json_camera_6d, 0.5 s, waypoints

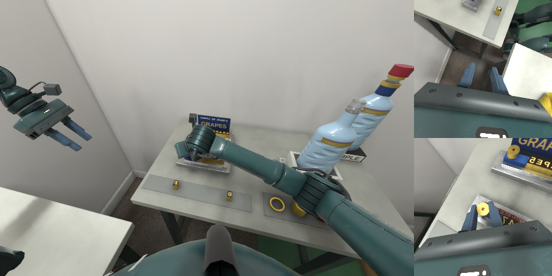R -69 47 574, -26 21 94, 91 -28 31, 25. L -380 11 453, 50 67 54, -6 66 -75, 36. Base. Camera 1239, 0 -76 -65
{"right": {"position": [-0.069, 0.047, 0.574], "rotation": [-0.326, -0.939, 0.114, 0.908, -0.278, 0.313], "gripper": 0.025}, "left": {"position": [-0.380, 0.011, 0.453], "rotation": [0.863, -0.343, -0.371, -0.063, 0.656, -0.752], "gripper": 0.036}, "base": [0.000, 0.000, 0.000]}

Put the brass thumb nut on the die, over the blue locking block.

{"right": {"position": [-0.069, 0.050, 0.576], "rotation": [-0.326, -0.938, 0.114, 0.908, -0.277, 0.314], "gripper": 0.036}, "left": {"position": [-0.380, 0.011, 0.453], "rotation": [0.863, -0.343, -0.371, -0.063, 0.656, -0.752], "gripper": 0.036}, "base": [0.000, 0.000, 0.000]}
